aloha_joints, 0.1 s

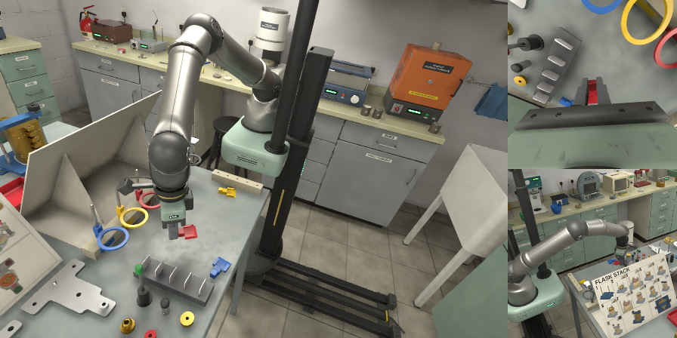R joints -64 55 41 78 -38 60 74, 62 622 75, 0 1 -100, 61 -79 -1, 13. Torso joints 568. Base. Camera -189 986 591, 18 -79 -58, -94 -32 14
[-1.122, 0.966, 0.708, 1.366, -0.666, 1.043, 1.293, 0.12, 0.568, 0.000, 0.000, 0.000]

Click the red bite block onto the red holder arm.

[-1.063, 0.856, 0.696, 1.443, -0.600, 1.051, 1.402, 0.00, 0.568, 0.000, 0.000, 0.000]
